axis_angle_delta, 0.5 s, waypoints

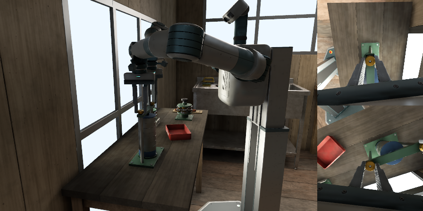R 507 36 1068, 0 0 -100, 70 71 0, 29. L 554 200 1066, 0 0 -100, 99 -14 0, 29. Base. Camera 500 1207 1323, -2 -97 -23, -100 3 -1

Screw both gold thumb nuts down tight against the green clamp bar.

right position: 0.0 0.1 0.0; rotation: 0.00 0.00 -1.00 20.2; gripper: 4.0
left position: -0.1 0.1 0.0; rotation: 0.00 0.00 -1.00 18.8; gripper: 0.1
base: 0.0 0.1 0.0
